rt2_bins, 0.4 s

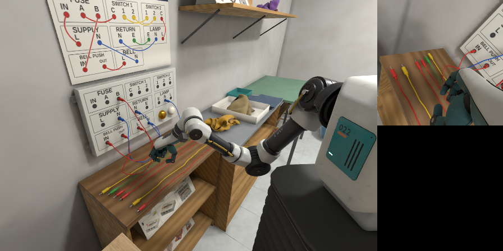R 501 -298 916, 5 6 -100, 99 -14 4, 10, tips 18 29 106, 18 64 107, 7 43 74, -10 40 66, -21 39 60. Base. Camera 423 307 1404, -4 -88 -47, -100 4 0

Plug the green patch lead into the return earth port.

0 158 170 89 186 114 63 228 128 128 128 128 128 128 128 128 128 128 128 128 128 128 128 128 128 128
